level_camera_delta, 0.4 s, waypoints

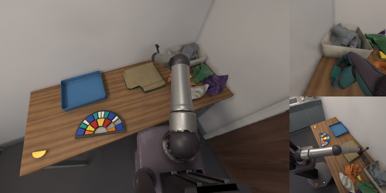R 179 777 825, -10 85 52, 98 0 18, 36, tips 15 12 124, 15 81 126, 6 43 75, -10 40 66, -21 39 60. Base. Camera 804, 0 87 49, 100 0 0

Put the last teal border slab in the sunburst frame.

R500510500500500500491t500503500i500494500m500500499r500500500l500500499
